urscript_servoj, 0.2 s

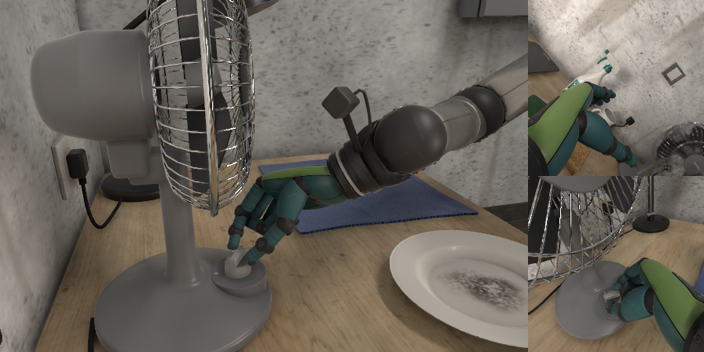R joints 55 -2 -63 69 -3 -76 125, 699 93 70, 52 44 -73, 66 -75 1, 9, tips 15 34 125, 15 71 126, 6 44 74, -10 40 66, -22 39 60. L joints -22 18 26 134 29 -23 87, 461 367 212, 85 -52 4, -52 -85 -7, 96, tips 15 12 123, 21 -106 124, 4 -106 125, -13 -107 122, -28 -104 102. Camera 647 498 325, 7 -93 -37, -100 -7 -1
servoj([0.9531, -0.0316, -1.1063, 1.2089, -0.0561, -1.3280, 2.1873]) # right
rq_move(232) # right
set_thumb([0.015, 0.034, 0.125]) # right
set_index([0.015, 0.071, 0.126]) # right
set_middle([0.006, 0.044, 0.074]) # right
set_ring([-0.010, 0.040, 0.066]) # right
set_little([-0.022, 0.039, 0.060]) # right
servoj([-0.3823, 0.3092, 0.4550, 2.3357, 0.5079, -0.4050, 1.5238]) # left
rq_move(0) # left
set_thumb([0.015, 0.012, 0.123]) # left
set_index([0.021, -0.106, 0.124]) # left
set_middle([0.004, -0.106, 0.125]) # left
set_ring([-0.013, -0.107, 0.122]) # left
set_little([-0.028, -0.104, 0.102]) # left

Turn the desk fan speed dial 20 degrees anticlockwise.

servoj([0.9496, 0.0136, -1.1029, 1.2468, -0.0048, -1.2503, 2.1119]) # right
rq_move(244) # right
set_thumb([0.015, 0.039, 0.125]) # right
set_index([0.015, 0.070, 0.126]) # right
set_little([-0.021, 0.039, 0.060]) # right
